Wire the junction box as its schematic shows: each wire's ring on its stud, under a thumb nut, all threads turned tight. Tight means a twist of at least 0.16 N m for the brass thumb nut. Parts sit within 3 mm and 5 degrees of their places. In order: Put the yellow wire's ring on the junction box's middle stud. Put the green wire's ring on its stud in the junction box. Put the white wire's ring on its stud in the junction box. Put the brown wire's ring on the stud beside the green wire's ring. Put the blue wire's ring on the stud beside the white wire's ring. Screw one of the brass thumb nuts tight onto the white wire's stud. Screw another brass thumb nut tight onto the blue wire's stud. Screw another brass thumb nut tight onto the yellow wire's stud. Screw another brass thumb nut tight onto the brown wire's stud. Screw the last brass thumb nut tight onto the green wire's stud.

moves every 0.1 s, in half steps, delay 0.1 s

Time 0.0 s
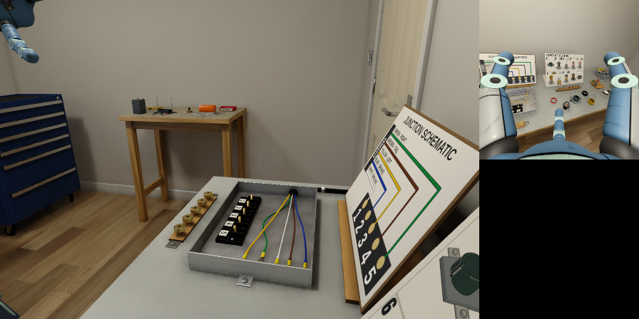C517 R424475375580507440442534426142t500418647i571541647m429541647e312420378

hold
B504500498
B515499493
B530497487
B543496482
B552496478
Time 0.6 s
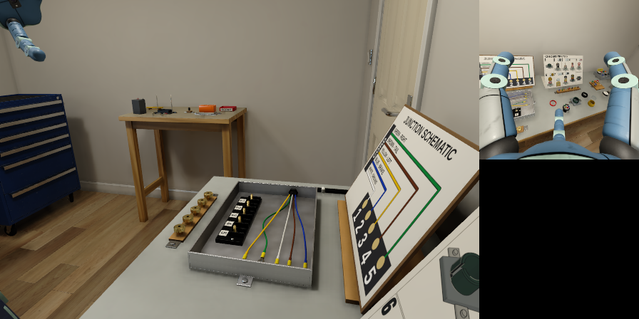C517 R431475371578507438440534428142t500418647i571541647m429541647e317420377

B558495475
B559494474
B556494475
B549496478
B539497483
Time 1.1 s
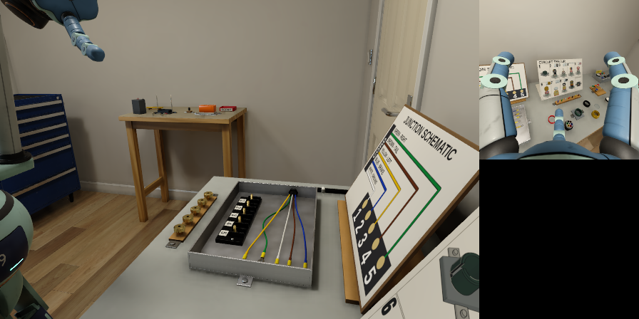C517 R460476354572508431433534434142t500418647i571541647m429541647e345420371

B525498489
B511499495
hold
hold
hold
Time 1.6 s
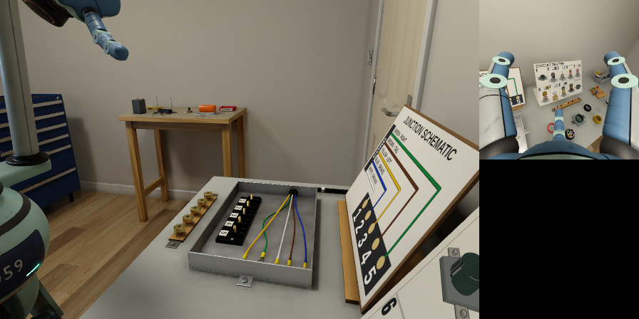C517 R467475348570507429432534435142t500418647i571541647m429541647e357420368

hold
hold
hold
hold
hold
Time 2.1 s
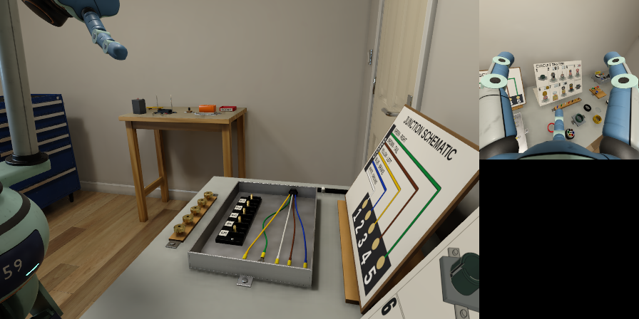C517 R467475348570507429432534435142t500418647i571541647m429541647e357420368

hold
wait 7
R500506500504502500500t500511500i491495500m509495500
R501514498509504499500t500512500i490494500m510494500
R503528497517506500500t500511500i491495500m509495500
R506540496525508502500t500507499i491495499m509495499
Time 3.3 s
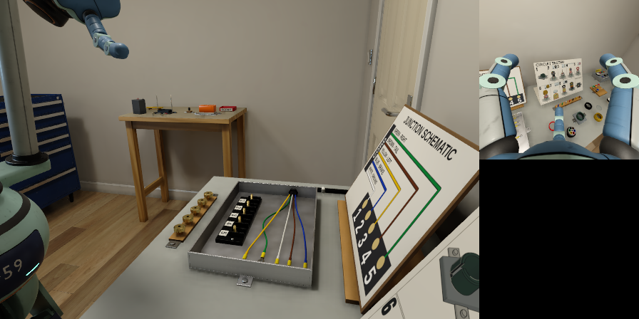C517 R467477348569510429431536438130t500427647i563536647m437536647e358420368

R505554498532512500500t500506500i491495500m509495500
R504566500539516499500t500505500i491495500m509495500
R504572502546520499500t500506500i490494500m510494500
R502574505546522497500t500507500i490494500m510494500
R500572511547524495500t500508500i490494500m510494500
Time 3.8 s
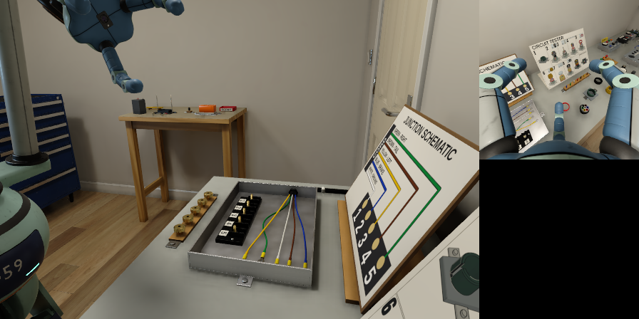C517 R468493347560533427424553462103t500437647i550529647m450529647e365419371

R499572513548526494500t500508500i490494498m510494498
R500570517546526493500t500508500i490494494m510494494
R500568522546528493500t500508500i490494490m510494490
R500566526546532493500t500508500i489494488m511494488
R501564529547534491500t500511494i496498494m504498494
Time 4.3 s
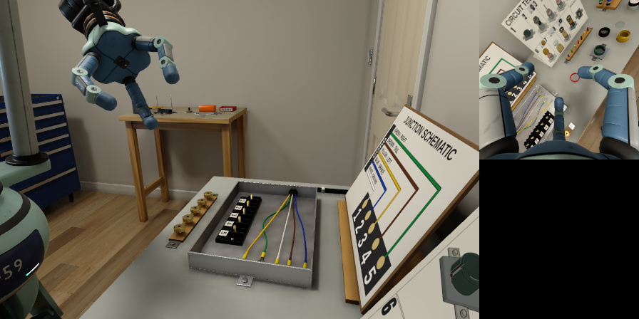C517 R467513352545560434424565507070t500450647i534519641m466519641e375419374

R504562532547536491500t500512490i496498495m504498495
R505560535545538490500t500512488i498499498m502499498
R506556537543540489500t500510494i497498498m503498498
R508554538543542489500t500508500i491494495m509495495
R514550540543544489500t500498502i499500500m501500500
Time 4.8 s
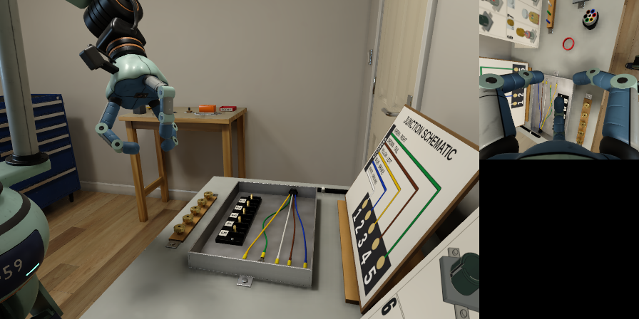C517 R468530361531581450442558558047t500467635i527515633m473515633e386420376

R518548542544546488500t500499497
R520544541541546489500t500500497i501501501m499501501
R523540539539548488500t500505497i493496497m507496497
R527536539539550488500t500501498i502501500m498501500
R532536539539552488500t500500499
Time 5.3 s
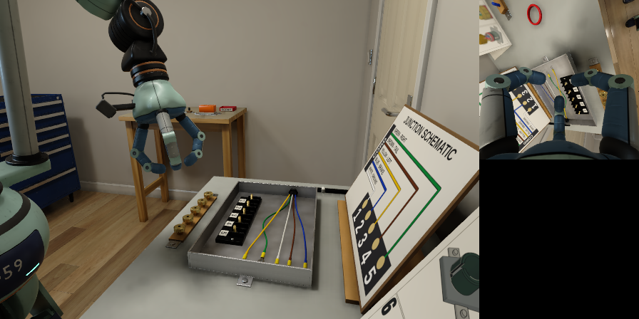C517 R472543373524593472482532593039t500470634i523513631m477514631e397423378

R535534536538554487500
R538530533535554488500m498501501
R541526527535554488500
R542524524533552488500
R536520517528544490500
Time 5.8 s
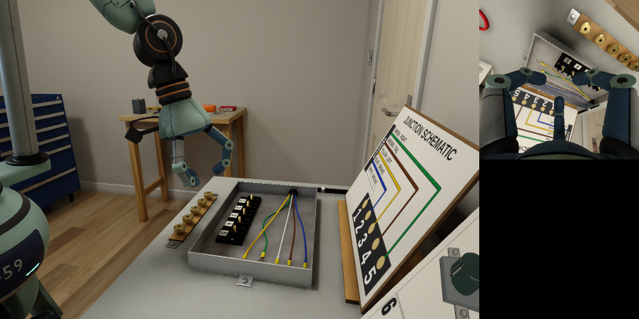C517 R482552383526596493534498594044t500470633i526515632m474515632e408427378

R530516512523536492500
R521508506515524495500
R512504503508514497500
R504502502503508497500
hold
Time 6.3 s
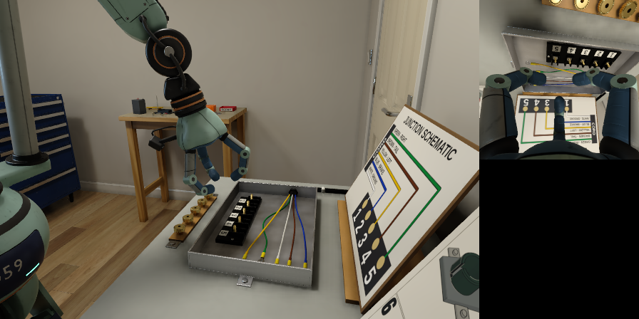C517 R490555386531595501559480578044t500470633i526515632m474515632e413430378

R500500500
hold
hold
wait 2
R506508491496486505500t500513500i490494501m510494500
R511516483492472510500
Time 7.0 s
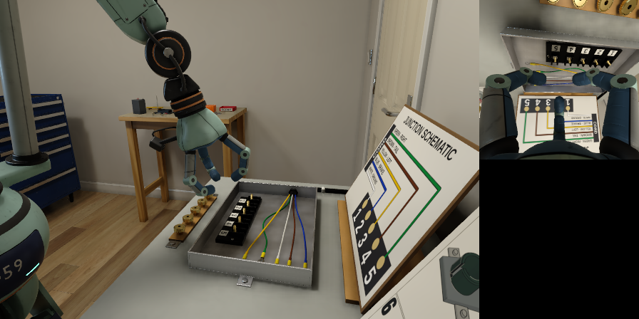C517 R490556386531595501559480578044t500470633i526515632m474515632e413430378

R516522476491464511500t500512500i490494500m510494500
R519524475488458513500t500499499i498498498m502498499
R519526473488456514500t500503496i492495494m508495494
R520526472490454515500t500501500i497498500m503498500
R519530469490454513500
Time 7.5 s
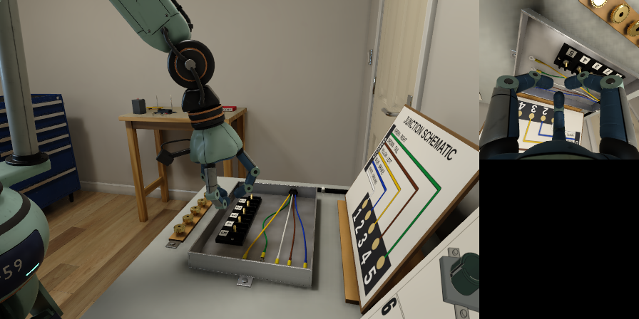C517 R494562379519598501528494596016t500483631i514508630m487508630e422436376

R519532469492452514500t500500501i499500501m501500501
R521534470494450515500t500507496i491495494m509495494
R521536470495450513500t500501501i500500501m499500501
R520542472495452513500t500499501
R517546474497458512500
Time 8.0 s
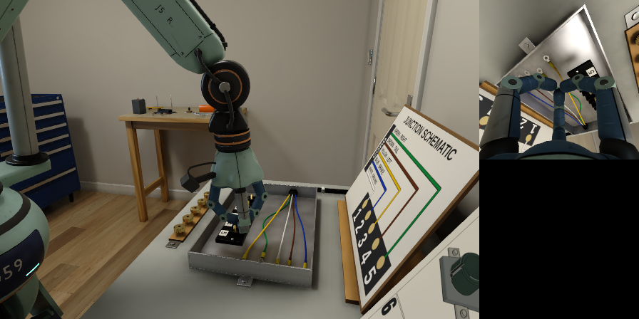C517 R499571371505600501483500599008t500487631i510506630m490505630e434445373

R510536485499474508500
R502522494
R500510500498498499500
hold
hold
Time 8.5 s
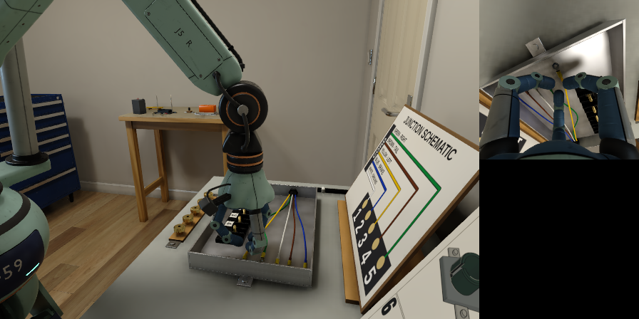C517 R501578368500600500467500594015t500484632i513507633m487507633e440453371

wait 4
R500502500500502500500
R500506500500504500500
R500510500500504500500
R500514500
R500518500502502501500
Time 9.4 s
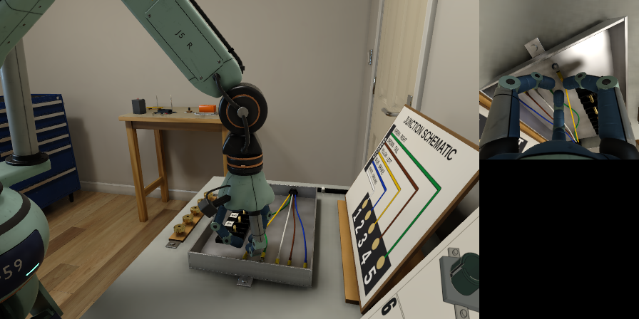C517 R501579368500600500469500595015t500484632i513507633m487507633e441453371

R500520500
R500518500
R502516501
R500512500
R498510499t500500501
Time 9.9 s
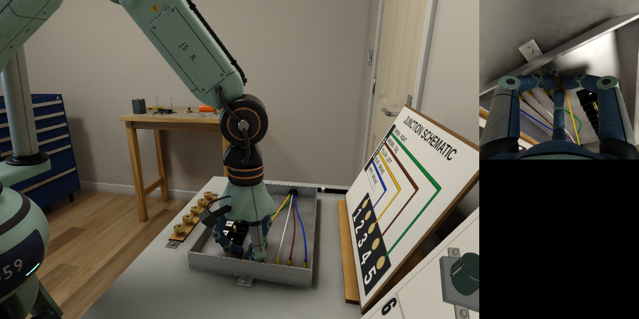C517 R501584368500600500470500595014t500485632i513507633m487507633e443456371

hold
hold
R499504497
Rt500505501i495497500m505498500
Rt500505500
Rt500505500m505498500
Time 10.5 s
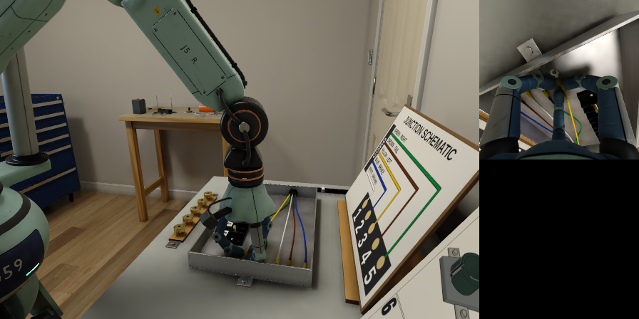C517 R501585369500600500470500595012t500486633i512507633m487507633e443457371

Rt500500499i499499499m501500499
Rt500503498i496497497m504498497
Rt500504497i494496496m506497496
hold
hold
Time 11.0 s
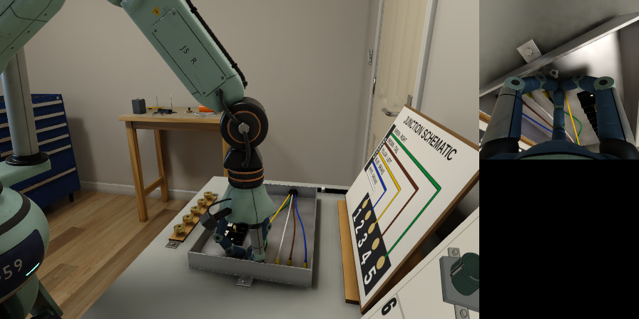C517 R501585368500600500470500595005t500490632i510506633m491505632e443457371

R498500499
R498496499
R500490500
R500484500
R500478500
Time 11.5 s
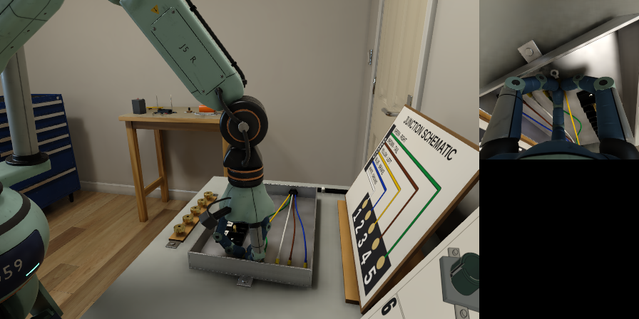C517 R501584368500600500470499595004t500490632i510506633m492503632e443456371

R500474500500502500500
R502470505500508500500
R504472512500518500500
R510476523500536500500
R514480534500554500500
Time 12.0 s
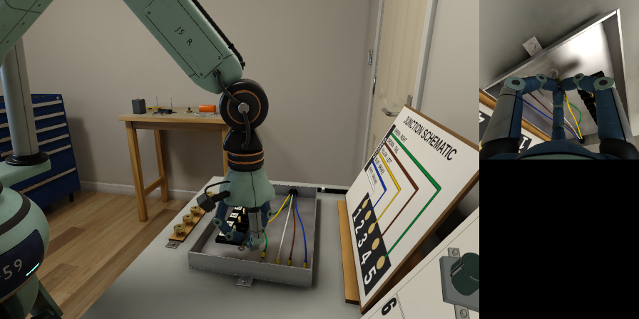C517 R501577369500600500477500597004t500490632i510506633m492503632e440452372

R518486546500572500500
R521494554500586500500
R523498559502596501500
R523498561502598501500
R520500562502592501500
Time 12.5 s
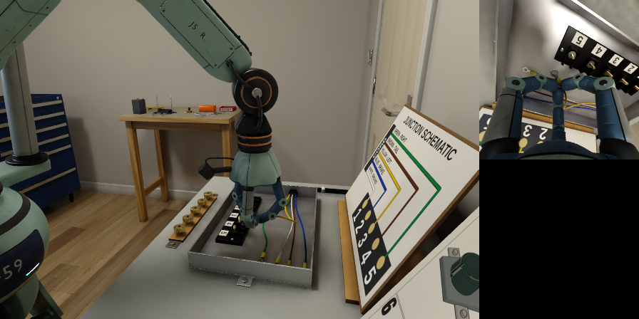C517 R506574382500600500544500590004t500490632i510506633m492503632e441453378

R513502559502580501500
R503500555500564500500
R494500547500546500500
R486504533502526501500
R485506522502512501500
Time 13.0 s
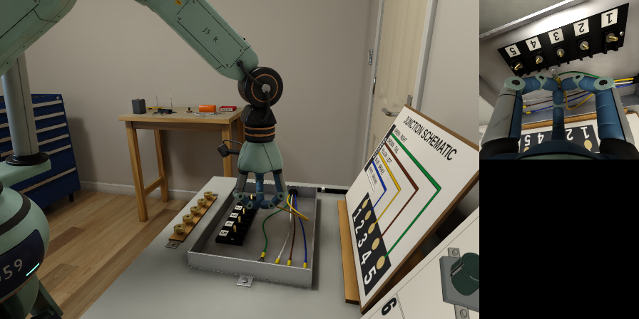C517 R508574397500600500590500543004t500490632i510506633m492503632e442455385

R489504511
R494502504
R497502501
hold
hold
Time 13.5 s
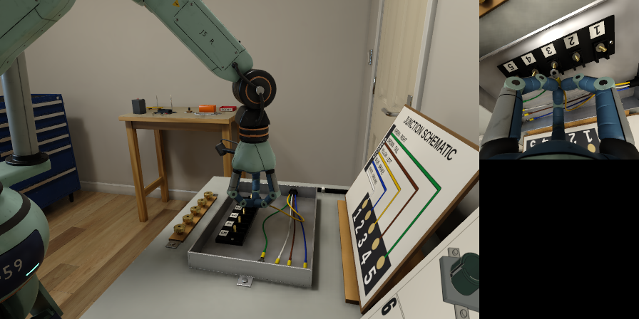C517 R506575400499600500592500538004t500490632i510506633m492503632e442455387

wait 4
R498502499
R498504499
R501506498
R501508498498502499500
R500510500
R499510502500500500500
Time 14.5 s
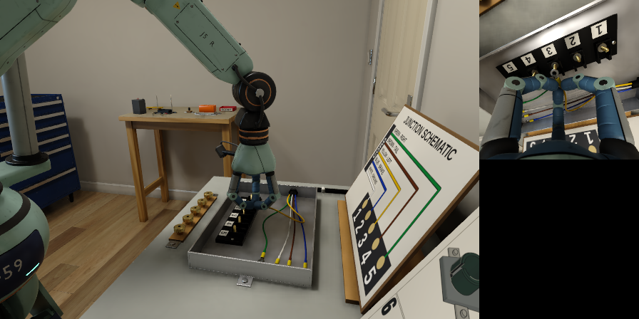C517 R506576400500600500593500538004t500490632i510506633m492503632e442455387

R500512500
R501510498
R500508500
R500506500
R500506500
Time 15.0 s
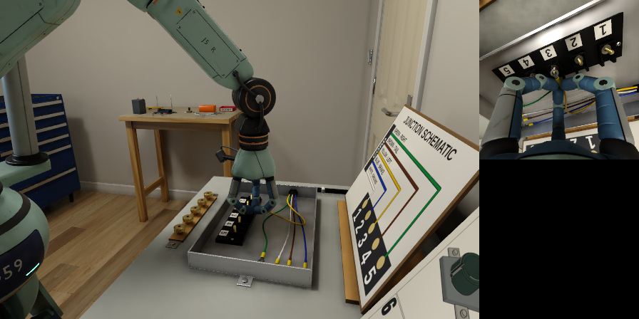C517 R506579400500600500593500537004t500490632i510506633m492503632e443457387

R500504500
R500502500
R500502500
hold
hold
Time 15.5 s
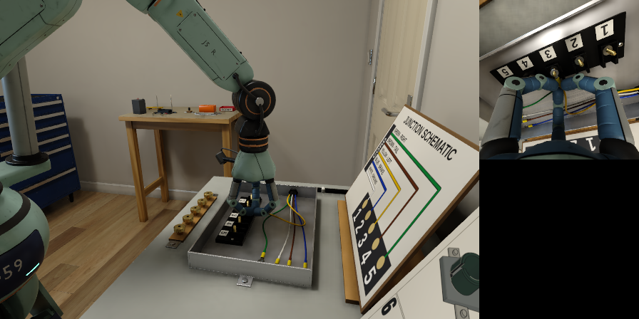C517 R506580400500600500593500538004t500490632i510506633m492503632e444457387

hold
Rt500502499i497498498m502500499
Rt500499500i499500500m501500500
Rt500498500i502501500m498501500
Rt500496500i503502500m497502500
hold
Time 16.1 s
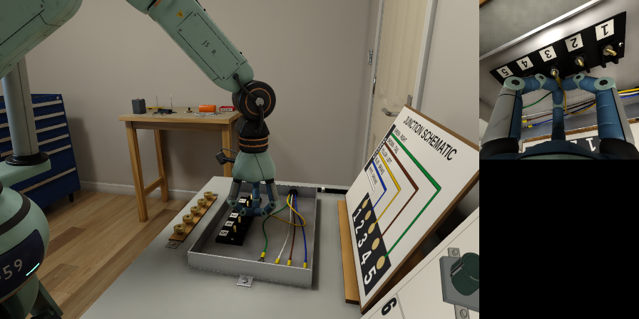C517 R506580400500600500593500538005t500489632i510507633m491503632e444457387

Ri501500500
Rm499501500
hold
Rm499501500
Rt500499500m499502501
Ri501500500
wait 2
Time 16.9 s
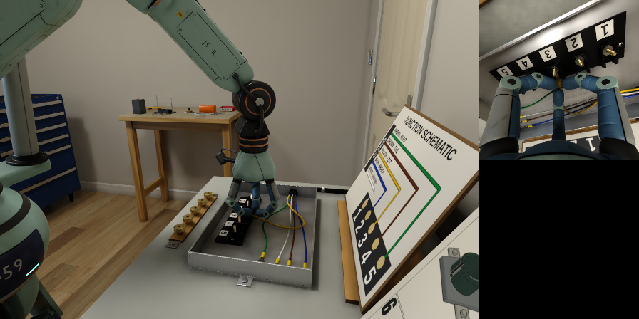C517 R506580400500600500593500538013t500485632i513507633m488506633e444457387

R500494500t500499500m499501500
R499486497500498500500
R500476489500486500500
R503468477500470500500
R505472457500444500500
R504484441500424500500
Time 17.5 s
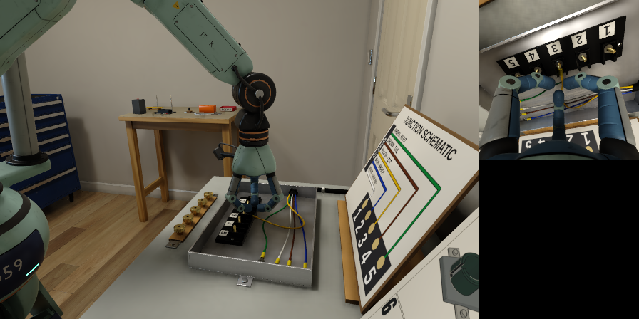C517 R506575398500600500588500548014t500484633i513508633m487507633e442455385

R506494442500424500500
R505498450498434499500
R504500454498438499500
R504502454498438499500
R506508442498426499500
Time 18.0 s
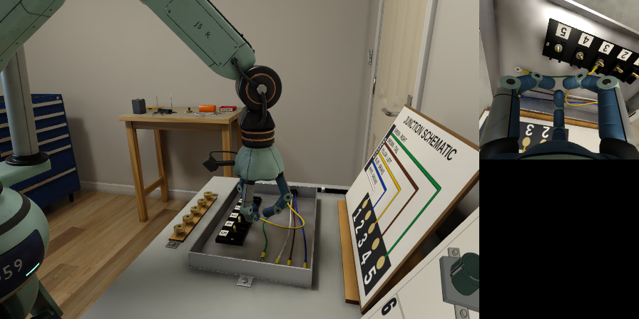C517 R507573383500600500542500591015t500484633i513508633m487507633e441453379

R507514436500416500500
R505520446500428500500
R504522465498452499500
R502516484498476499500
R500510496500490500500
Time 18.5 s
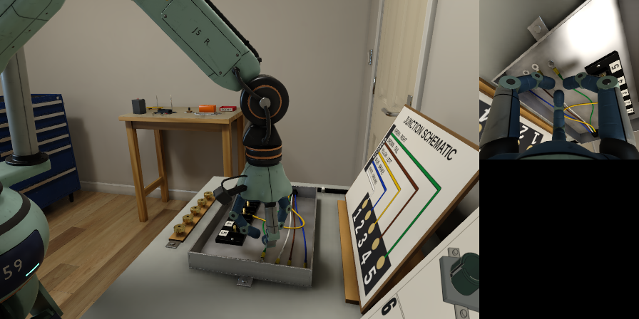C517 R509577370500600500481500598015t500484633i513508633m487507633e443456372

R500504500
R500502500
hold
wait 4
R500502500
R499506502
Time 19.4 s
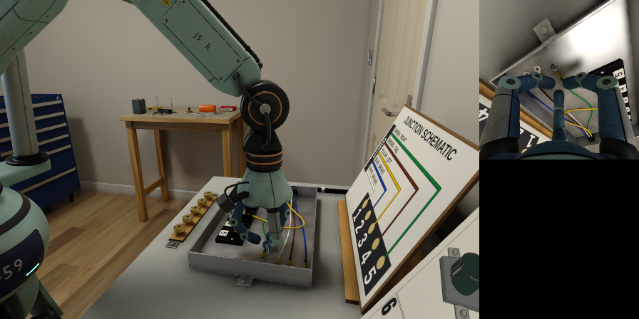C517 R509578369500600500476500597015t500484633i513508633m487507633e444457371

R501510503500502500500
R501514503
R500518500
R500520500
R500520500
